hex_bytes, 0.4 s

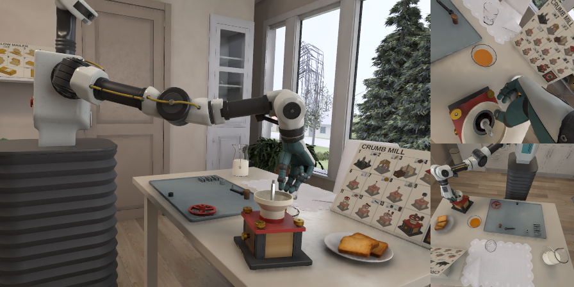R 202 215 811, -26 94 -19, 71 33 63, 21, tips 15 29 124, 24 65 125, 6 65 125, -10 40 66, -21 39 59. Base. Camera 1143, 0 12 99, 100 -3 0

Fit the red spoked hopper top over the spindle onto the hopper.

94C9237B876D7027397F880174B80080089F8008008B2800800800800800800800800800800
